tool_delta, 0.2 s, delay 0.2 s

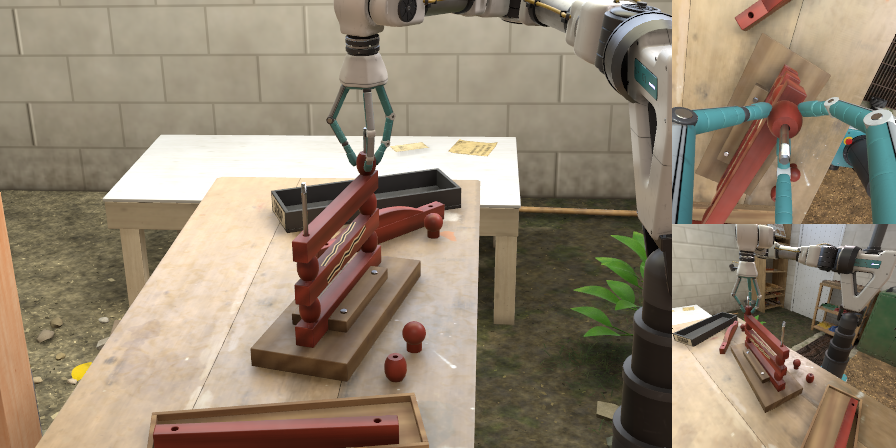R 31 645 1827, 0 100 0, 93 0 -36, 28, tips 0 -20 198, 18 12 199, -18 10 199. Base. Camera 1612, -1 39 92, 100 4 0

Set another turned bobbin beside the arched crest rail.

R500500428500500500511t500536485i456472474m545474475 B500500500
